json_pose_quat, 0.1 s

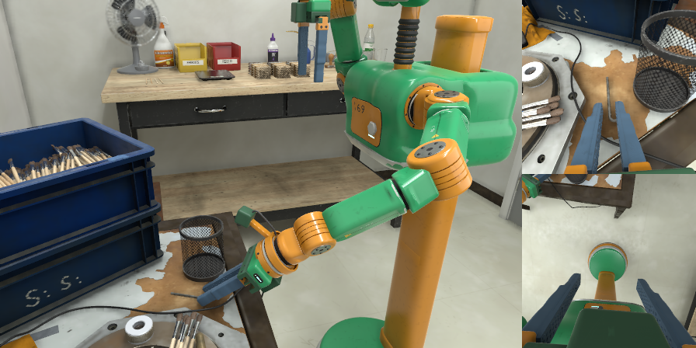R 279 11 344, 0 0 -100, 0 -100 0, 80. L 543 241 14, 69 -35 -63, -46 -89 -1, 17. Camera 600 787 480, -25 -88 -40, -96 27 0
{"right": {"position": [0.279, 0.011, 0.344], "rotation": [0.000, -1.000, 0.001, 0.001], "gripper": 0.080}, "left": {"position": [0.543, 0.241, 0.014], "rotation": [0.098, 0.877, -0.217, 0.417], "gripper": 0.017}}

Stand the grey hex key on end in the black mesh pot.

{"left": {"position": [0.542, 0.241, 0.013], "rotation": [0.099, 0.878, -0.218, 0.415]}}
